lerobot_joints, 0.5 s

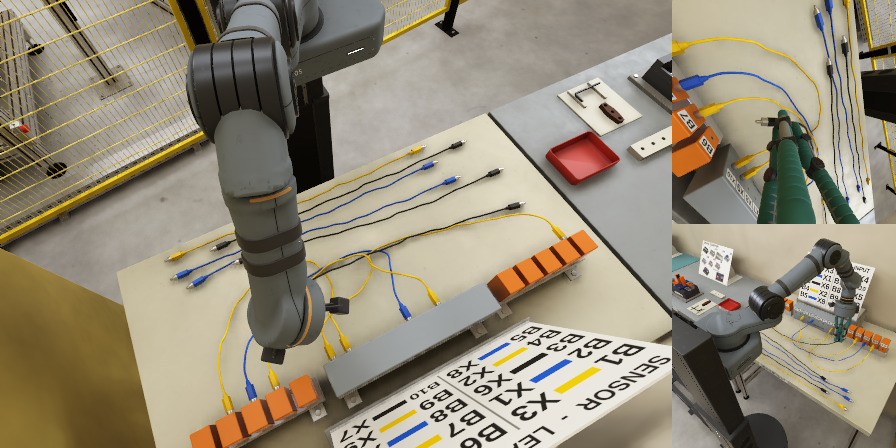R joints 31 -12 60 84 -29 60 41, 521 -243 976, -28 -8 -96, -88 -38 29, 19. Torso joints 937. Base. Camera 730 -199 1683, -42 17 -89, 44 90 -4
{"j1.pos": 30.9, "j2.pos": -12.4, "j3.pos": 60.3, "j4.pos": 83.6, "j5.pos": -28.6, "j6.pos": 59.6, "j7.pos": 41.4, "grip.pos": 15, "t1.pos": 936.5, "forward.pos": 0.0, "left.pos": 0.0, "turn_left.pos": 0.0}

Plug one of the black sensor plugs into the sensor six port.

{"j1.pos": 27.3, "j2.pos": -12.7, "j3.pos": 69.6, "j4.pos": 71.5, "j5.pos": -37.8, "j6.pos": 62.8, "j7.pos": 28.9, "grip.pos": 8, "t1.pos": 936.5, "forward.pos": 0.0, "left.pos": -0.2, "turn_left.pos": 0.0}
